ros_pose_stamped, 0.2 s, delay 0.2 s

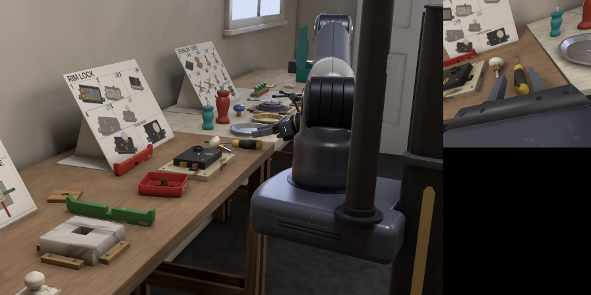R 455 -482 820, 94 14 -31, 16 -99 2, 49. Base. Camera -315 1121 1266, 47 -84 -27, -87 -50 2
pose: {position: {x: 0.4553, y: -0.4825, z: 0.8198}, orientation: {x: -0.807, y: -0.069, z: -0.585, w: 0.040}}
gripper: {position: 0.0485}
base: {forward: 0.0000, left: 0.0000, turn_left: 0.000}

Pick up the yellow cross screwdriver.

pose: {position: {x: 0.4693, y: -0.4789, z: 0.8193}, orientation: {x: -0.765, y: -0.067, z: -0.638, w: 0.049}}
